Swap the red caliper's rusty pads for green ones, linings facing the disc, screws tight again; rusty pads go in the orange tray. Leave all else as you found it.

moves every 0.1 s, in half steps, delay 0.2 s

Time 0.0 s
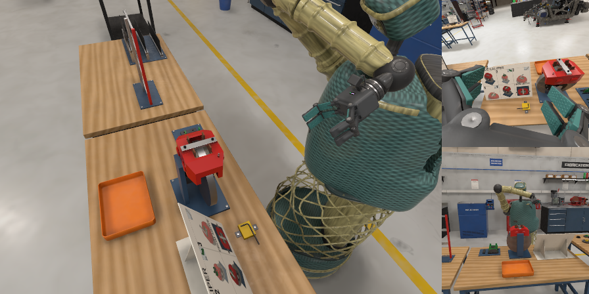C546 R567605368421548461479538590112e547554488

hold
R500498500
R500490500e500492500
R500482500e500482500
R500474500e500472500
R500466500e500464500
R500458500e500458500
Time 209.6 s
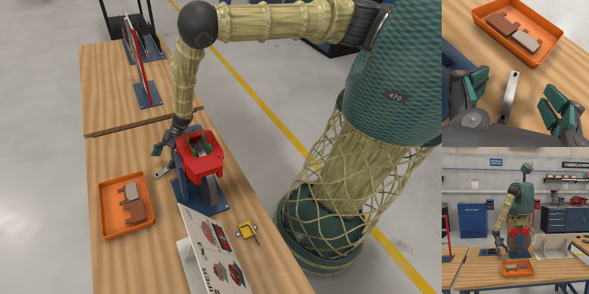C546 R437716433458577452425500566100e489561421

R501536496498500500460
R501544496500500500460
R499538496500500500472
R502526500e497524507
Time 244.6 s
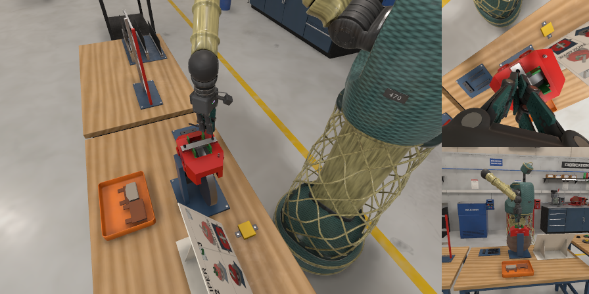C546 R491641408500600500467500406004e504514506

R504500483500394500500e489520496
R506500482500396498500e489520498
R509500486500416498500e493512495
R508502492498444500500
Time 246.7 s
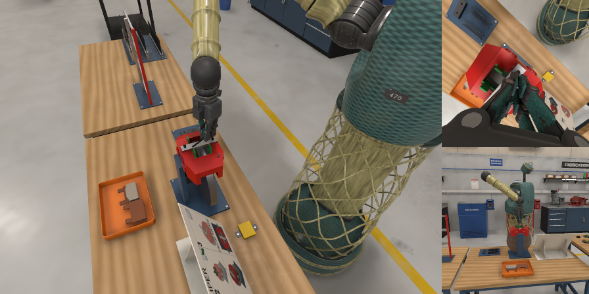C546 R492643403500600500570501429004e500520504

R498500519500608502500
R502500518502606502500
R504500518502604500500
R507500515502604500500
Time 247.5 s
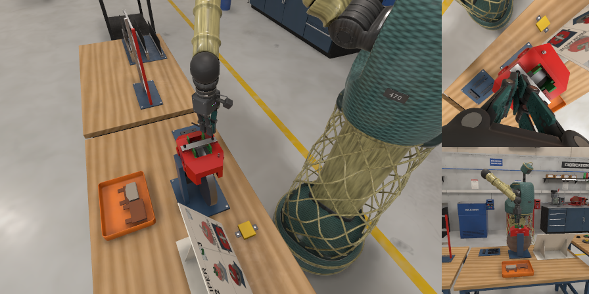C546 R492643410500600500429500430004e505511504

R517500504500602500500
R516500500500600500500
R516500496502598500500
R515500495502600500500
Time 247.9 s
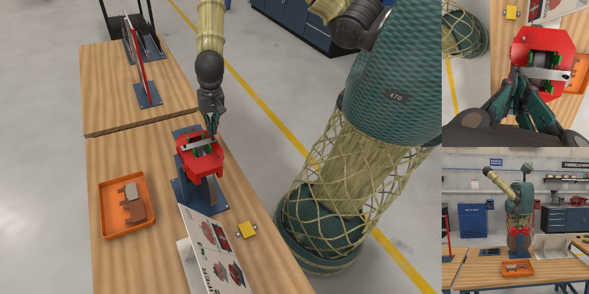C546 R495643411500600500401500489004e507506501

R514500491500602502500
R514500489500604502500
R511500485500608502500
R509500484500610500500e519452422
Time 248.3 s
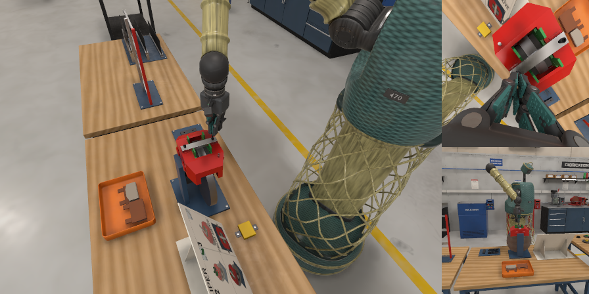C546 R499643410500600500419500559004e509497491

R504500483500610500500e522454417
R500500482500610502500e525456412
R496500482500610502500e528458408
R494500483500610502500e530462405
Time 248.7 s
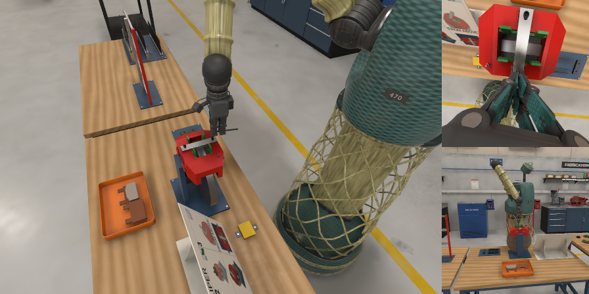C546 R501643407501600500486500599004e514488476

R490500484501610504500e532466405
R487500487503608503500e534470406
R485500489502608502500
R484498493501596504500
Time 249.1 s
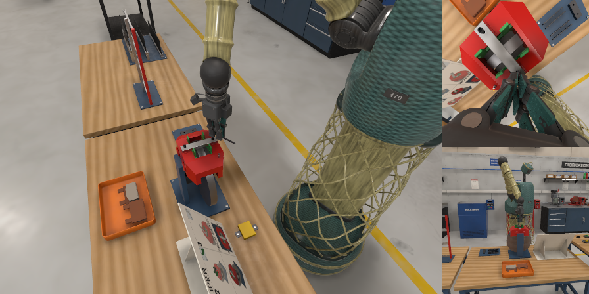C546 R499643403501600500570499571004e521479454

R491492498501556504500
R500488500501506504500
R507488505500448502500
R514494507500410500500
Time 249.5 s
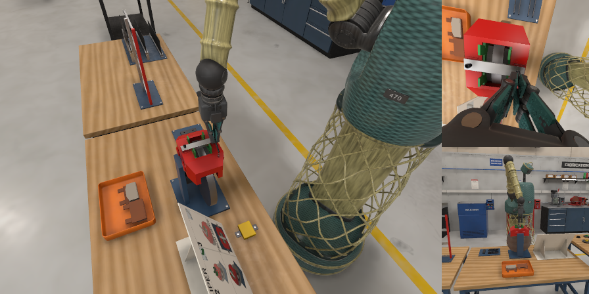C546 R497643401501600500597499524004e525476446

R515498511500396498500
R513500513500394498500
R509500514500394498500
R507500515500396498500e470536585
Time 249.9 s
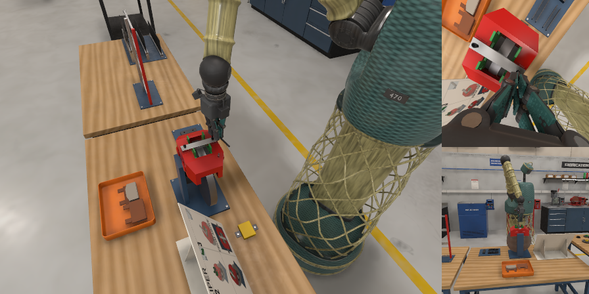C546 R499641403500600500571500571004e522478456

R504500518500396500500e475538579
R502500518500394500500e475542581
R498500517502392500500
R493500516502394498500
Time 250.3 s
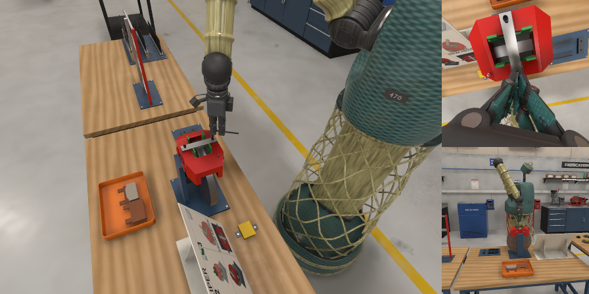C546 R501641407500600500490500600004e514488480

R490500512500396498500
R488498511500394498500
R488498509500396500500
R487500505500398500500
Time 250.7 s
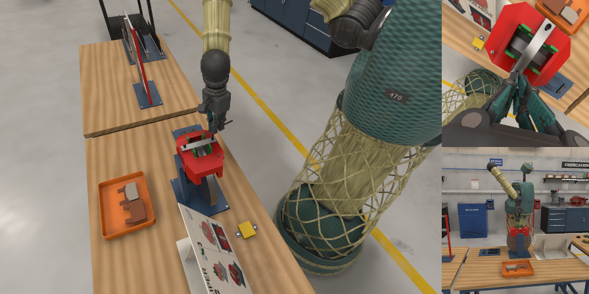C546 R499641410500600500422500563004e509499495

R486500501500398500500
R484500500500398500500
R485500495500398498500
R486500493500398498500
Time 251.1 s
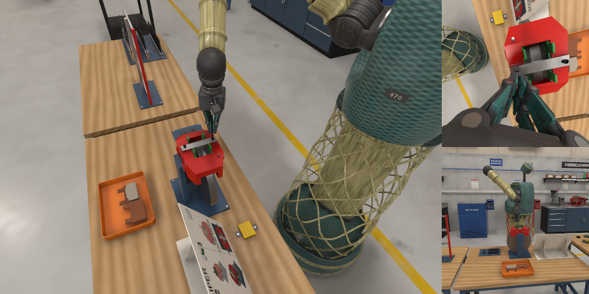C546 R496641411500600500400500502004e507506502

R488500490500400500500
R489498486500398500500
R493498485500396500500
R494500483500396500500
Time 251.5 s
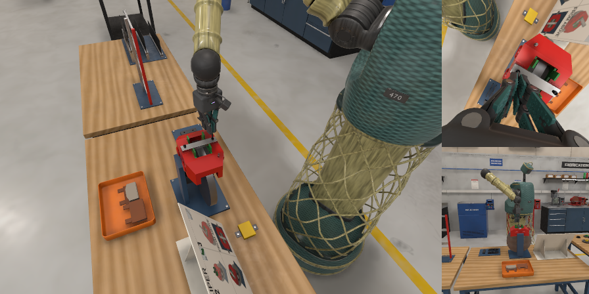C546 R492641410500600500432500426004e504515507

R498500482500394500500
R502500481500392498500
R504498481500392498500
R506500482500396500500
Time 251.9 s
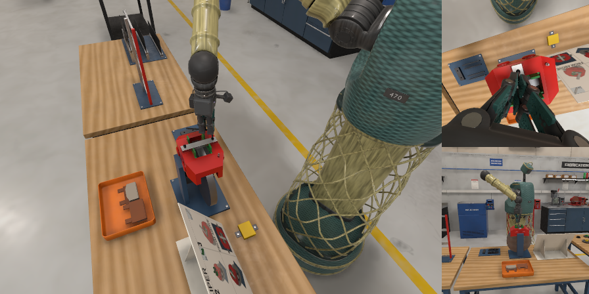C546 R491641406500600501504501400004e502519507

R507500486498416500500
R508502492500440500500
R505502497500468500500
R504502499500488500500
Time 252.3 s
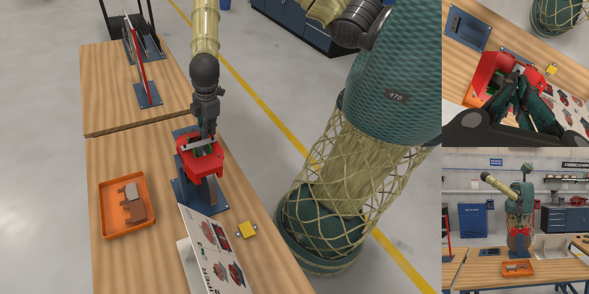C546 R492641403500600500566500425004e500522506

hold
hold
R500502498500502500500
R500504498
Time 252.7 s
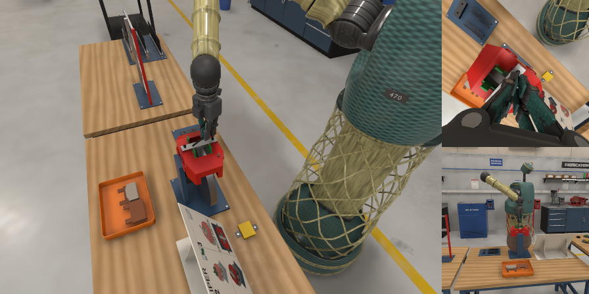C546 R492642403500600500573500432004e500522506

R500506500
R502506500
hold
R502500500500500500500
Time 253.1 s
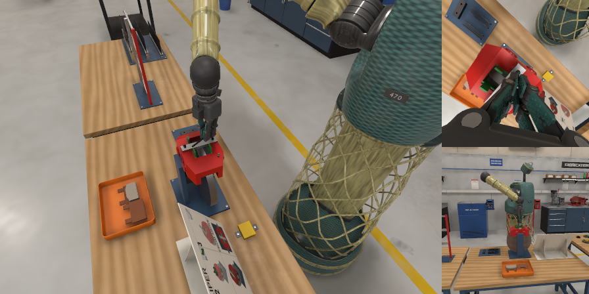C546 R492643403500600500572500431004e499523505

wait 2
R497500505500546500500
R492500512500590500500e509486502
R493500516500608500500
R496500517500610502500
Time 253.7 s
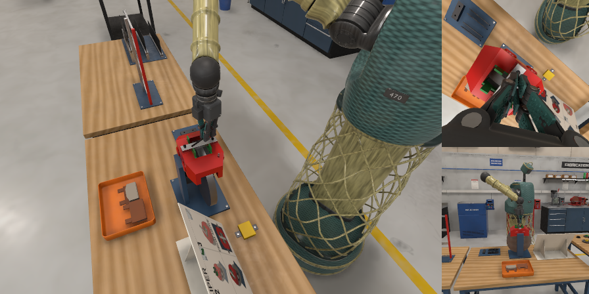C546 R492643404500600500555500417004e500522506

R502500518502608502500
R504500518502606502500
R507500515502604500500
R509500514502602500500
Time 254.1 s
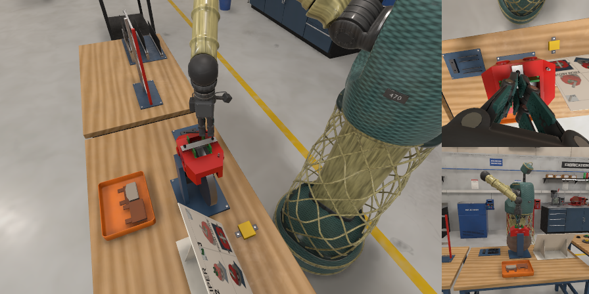C546 R491643407500600499488499401004e502519507

R513500511502604500500
R514500509502604502500
R516500507502604502500
R517500502500600500500
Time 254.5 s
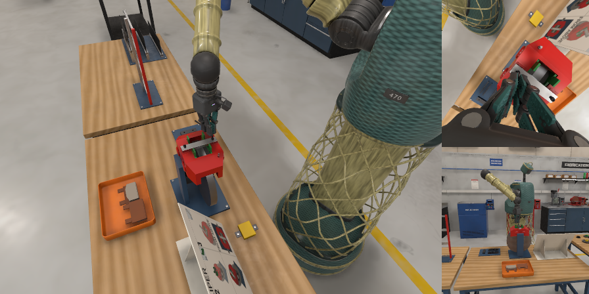C546 R493643410500600500416500445004e505512505

R516500500500600500500
R516500496500600500500
R515500495502600500500
R514500491502602500500
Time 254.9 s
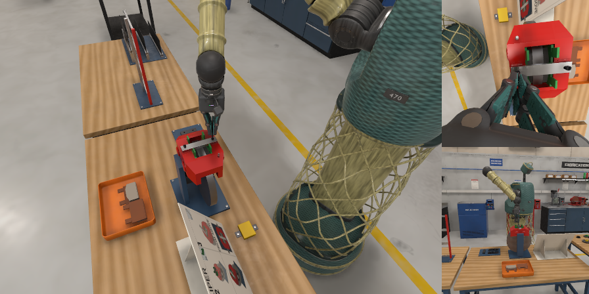C546 R496643411500600500400500508004e507506501

R513500487500604500500
R511500485500606502500
R507500484500606502500
R504500483500608502500
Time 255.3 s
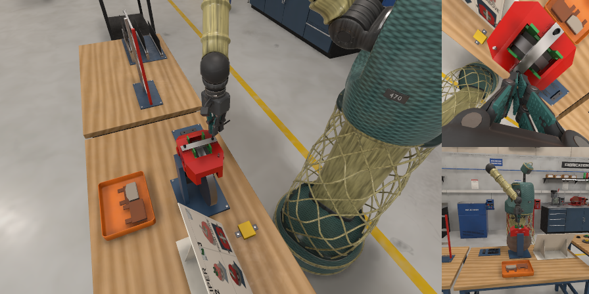C546 R499643410500600500432500574004e509498492

R500500482500610502500
R496500480500610502500
R492500481500610502500
R490502484500608502500
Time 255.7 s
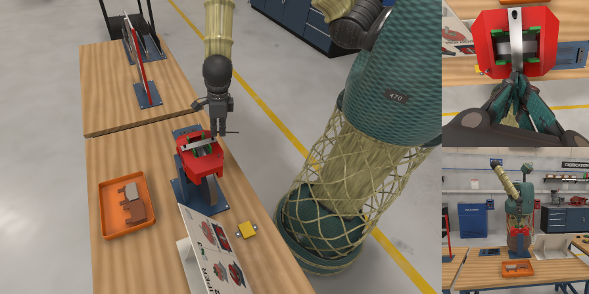C546 R501643406501600500516500599004e514487473

R487502487501610504500
R483502489501610504500
R484500491502600502500
R489494496500560502500
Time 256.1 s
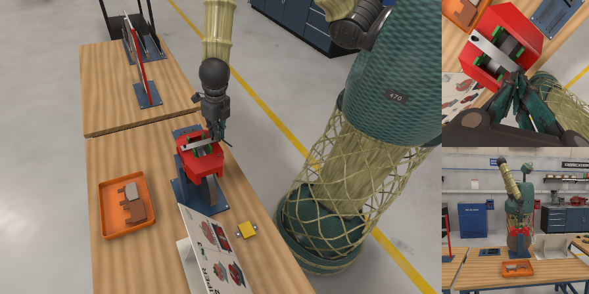C546 R499643402501600500582499557004e519480456

R498488500500512502500
R507488505500458502500
R514492507500418500500
R514498509500402500500
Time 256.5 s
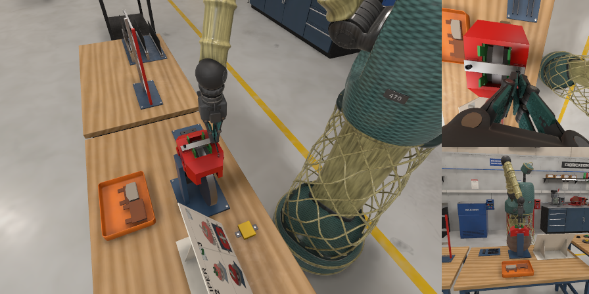C546 R497642402501600500597499525004e522478452

R511500512500400498500
R509500512500400498500
R509498512498402498500
R505500515500400500500e479536572
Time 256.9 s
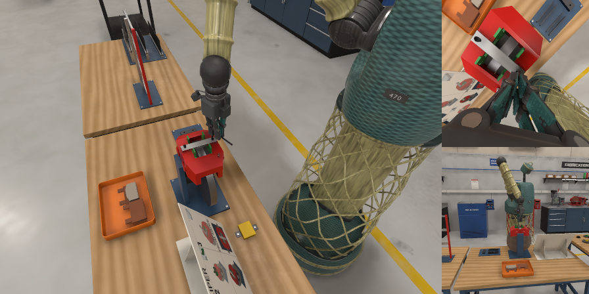C546 R500641404500600501553499585004e515485471

R504500516500400500500e482538566
R499500515500400500500e482540568
R495500515500400498500e484542567
R493500516500400498500
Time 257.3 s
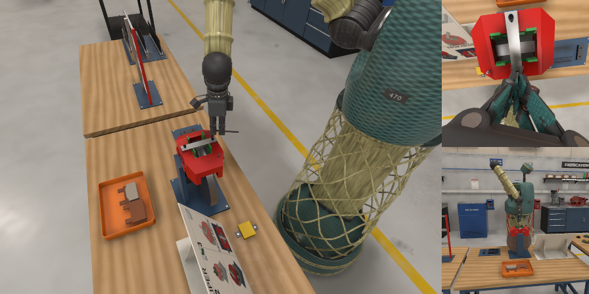C546 R500641407500600500482500598004e511493487

R490500512500400500500
R490498508500400500500
R487498507500400500500
R485500505500400500500
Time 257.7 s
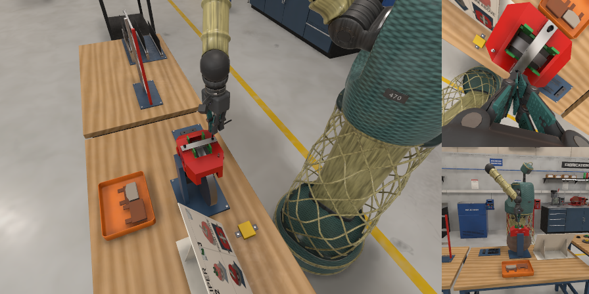C546 R498641410500600500420500560004e508503499

R484500504500400500500
R485500497500400498500
R487500495500398500500
R486500493500398500500
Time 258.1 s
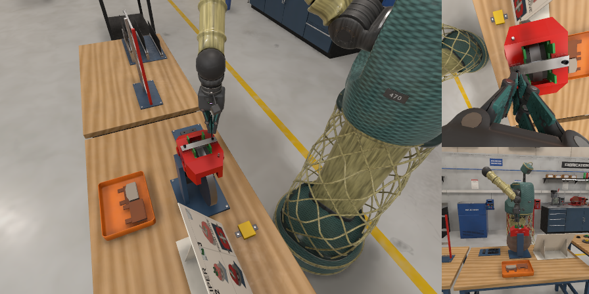C546 R495641411500600500400500500004e507509505

R487498489500400500500
R491498488500400500500
R493500485500406500500
R495502489500426500500
